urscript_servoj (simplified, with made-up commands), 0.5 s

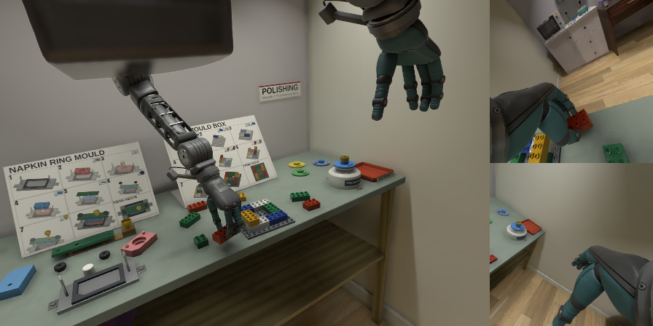R joints 85 51 -97 142 42 -88 94, 389 -113 354, 0 0 -100, 100 0 0, 96, tips 15 -12 123, 21 106 124, 4 106 125, -13 107 122. L joints 1 70 -74 125 17 -20 2, 154 177 54, 0 0 -100, -30 95 0, 27, tips 14 -24 124, 24 -65 126, 6 -66 125, -10 -40 60. Torso joints 610. Base. Camera -63 -375 430, 45 84 -32, 86 -50 -9
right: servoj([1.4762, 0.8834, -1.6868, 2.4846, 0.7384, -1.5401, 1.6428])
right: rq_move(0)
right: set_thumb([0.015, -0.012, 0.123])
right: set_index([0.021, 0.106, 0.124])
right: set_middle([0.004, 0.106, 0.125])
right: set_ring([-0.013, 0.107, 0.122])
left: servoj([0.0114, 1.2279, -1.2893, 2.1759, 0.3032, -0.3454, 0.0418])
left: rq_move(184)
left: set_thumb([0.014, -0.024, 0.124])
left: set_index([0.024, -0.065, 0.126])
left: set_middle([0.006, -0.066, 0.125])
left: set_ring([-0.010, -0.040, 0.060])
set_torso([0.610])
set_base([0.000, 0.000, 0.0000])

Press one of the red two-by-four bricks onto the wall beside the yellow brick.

left: servoj([-0.3653, 1.2849, -0.8979, 2.2762, -0.0991, -0.4197, 0.6406])
left: rq_move(223)
left: set_thumb([0.017, -0.041, 0.119])
left: set_index([0.022, -0.055, 0.123])
left: set_middle([0.006, -0.060, 0.123])
left: set_ring([-0.010, -0.041, 0.057])
set_base([0.000, 0.000, -0.0003])
